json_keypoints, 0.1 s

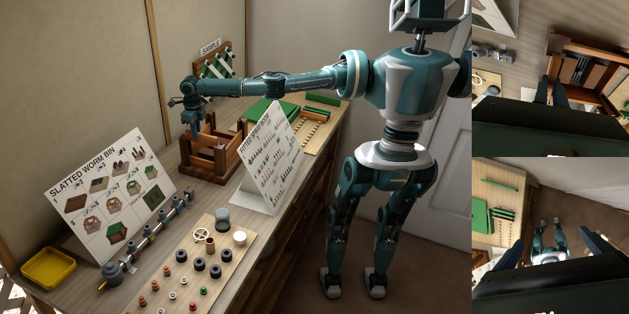R 404 -103 1332, 0 0 -100, 0 -100 0, 110. L -29 804 1053, -2 -4 -100, 91 -42 0, 11. Base. Camera -1241 632 1835, 80 1 -59, 1 -100 -1
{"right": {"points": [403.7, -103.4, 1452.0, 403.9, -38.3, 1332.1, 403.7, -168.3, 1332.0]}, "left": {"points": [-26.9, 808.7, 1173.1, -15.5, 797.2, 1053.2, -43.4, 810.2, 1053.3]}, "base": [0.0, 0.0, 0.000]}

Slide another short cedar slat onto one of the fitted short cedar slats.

{"right": {"points": [404.0, -103.1, 1451.9, 404.2, -38.0, 1331.9, 404.0, -168.0, 1331.9]}, "left": {"points": [-26.9, 809.8, 1153.8, -20.0, 800.6, 1033.9, -38.2, 809.0, 1033.9]}, "base": [-0.2, 0.1, 0.000]}
